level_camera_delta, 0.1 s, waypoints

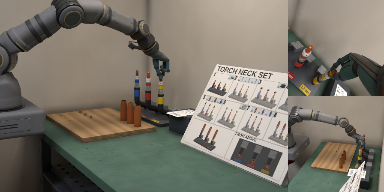R 70 201 1523, 2 100 3, 85 -4 52, 0, tips 5 34 104, 20 47 105, 6 38 58. Base. Camera 396, 0 18 98, 100 -1 0

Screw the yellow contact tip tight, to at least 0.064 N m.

R500500500499500500501t509507499i498492498m500500500
